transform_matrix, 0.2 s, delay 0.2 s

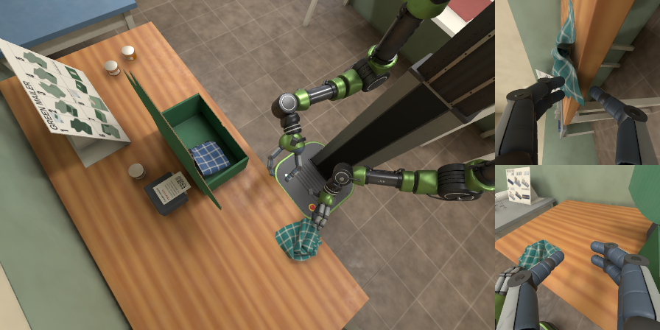R 466 -108 187, 77 51 -38, 55 -84 0, 39, tips 0 -29 146, 12 28 146, -12 28 147. L 408 126 -4, 86 46 -21, -18 -10 -98, 37, tips 0 27 145, 12 -27 146, -12 -26 146. Base. Camera 765 -51 934, -28 -19 -94, -79 60 12
right matrix: 0.317 0.549 0.773 0.466 0.204 -0.836 0.510 -0.108 0.926 -0.004 -0.377 0.187; gripper: 0.039; thumb: 0.000 -0.029 0.146; index: 0.012 0.028 0.146; middle: -0.012 0.028 0.147
left matrix: 0.470 -0.185 0.863 0.408 -0.883 -0.096 0.460 0.126 -0.002 -0.978 -0.209 -0.004; gripper: 0.037; thumb: 0.000 0.027 0.145; index: 0.012 -0.027 0.146; middle: -0.012 -0.026 0.146
base: 0.000 0.000 0.000

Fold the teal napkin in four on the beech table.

right matrix: 0.320 0.549 0.772 0.466 0.204 -0.836 0.510 -0.108 0.925 -0.006 -0.379 0.187; gripper: 0.040
left matrix: 0.470 -0.185 0.863 0.407 -0.883 -0.096 0.460 0.126 -0.002 -0.978 -0.209 -0.001; gripper: 0.027; thumb: 0.000 0.021 0.145; index: 0.012 -0.022 0.146; middle: -0.012 -0.021 0.146
